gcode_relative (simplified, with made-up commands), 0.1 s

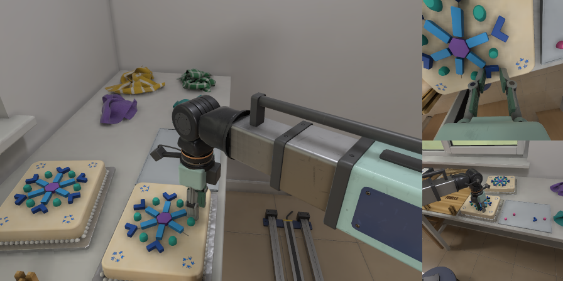R 612 161 65, 0 0 -100, 63 -78 0, 30. Base. Camera 208 379 538, 72 -44 -54, -51 -86 3

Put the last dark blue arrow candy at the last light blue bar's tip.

G91 G1 X0.1 Y0.0 Z4.0
